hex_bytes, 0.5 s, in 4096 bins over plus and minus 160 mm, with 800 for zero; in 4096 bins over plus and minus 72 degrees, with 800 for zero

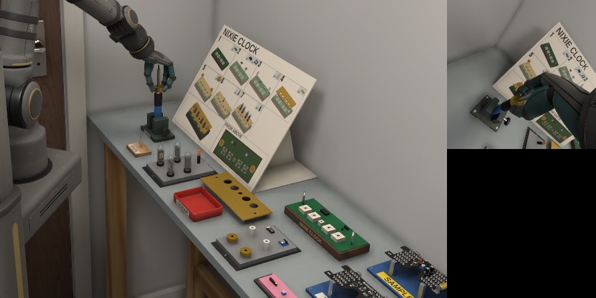R -125 722 1721, -1 100 0, 88 1 47, 16, tips 13 24 104, 21 53 106, 6 53 105. Camera 1659, 3 46 89, 100 -6 0

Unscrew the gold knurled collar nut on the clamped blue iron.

7FF8008057FF7F744DFD58008008008008008007F67EB7F9
